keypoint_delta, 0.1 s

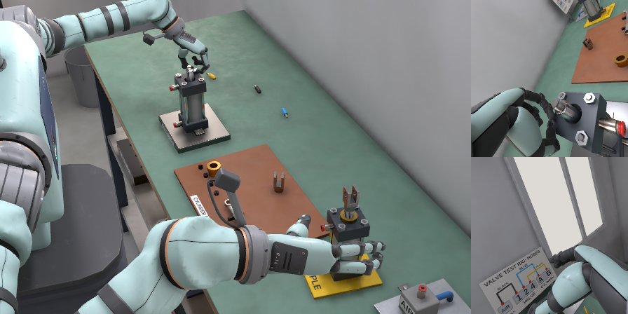R 112 575 565, 56 39 73, 80 -4 -59, 81, tips 13 -10 103, 18 89 104, 3 90 105. L -129 900 1493, 0 100 0, -98 0 19, 2, tips 10 -28 90, 20 -47 92, 6 -37 61. Base. Camera 1066, -2 62 78, 100 3 0

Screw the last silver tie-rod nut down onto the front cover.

R500500500 L501501500503500500495500501t498496498i501504498m500500500 B500500500
